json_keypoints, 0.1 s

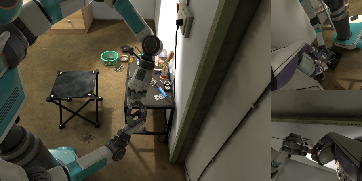R 474 175 634, -9 75 66, 99 15 -2, 13, tips 15 33 122, 24 61 122, 6 61 122, -8 28 64, -17 31 56. L 471 180 672, -2 1 -100, 44 90 0, 31, tips 15 -25 122, 24 -70 123, 6 -70 123, -8 -31 78, -18 -32 70. Camera 485 -317 1223, -2 70 -72, 100 2 0
{"right": {"points": [485.3, 86.0, 555.2, 457.9, 173.1, 634.8, 490.2, 177.8, 634.0], "thumb": [15.1, 33.4, 122.0], "index": [23.8, 60.7, 122.1], "middle": [6.1, 61.3, 122.3], "ring": [-7.7, 28.5, 63.7], "little": [-17.0, 31.5, 56.1]}, "left": {"points": [473.3, 178.5, 792.4, 482.6, 202.7, 672.5, 460.1, 157.4, 672.3], "thumb": [15.2, -24.8, 121.7], "index": [24.1, -70.3, 122.7], "middle": [5.8, -70.4, 122.6], "ring": [-8.3, -31.2, 77.9], "little": [-18.2, -32.2, 70.2]}}

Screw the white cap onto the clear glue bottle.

{"right": {"points": [485.4, 86.1, 555.4, 464.1, 174.1, 634.8, 484.2, 177.1, 634.3], "thumb": [16.8, 46.9, 117.2], "index": [22.8, 55.1, 120.6], "middle": [5.9, 54.5, 119.4], "ring": [-7.9, 28.4, 62.7], "little": [-16.6, 31.5, 56.7]}, "left": {"points": [471.2, 179.6, 792.9, 474.6, 204.5, 672.8, 465.5, 154.9, 672.9], "thumb": [15.0, -24.4, 121.8], "middle": [5.8, -70.4, 122.5], "ring": [-8.3, -31.1, 77.4], "little": [-17.7, -32.7, 70.4]}}
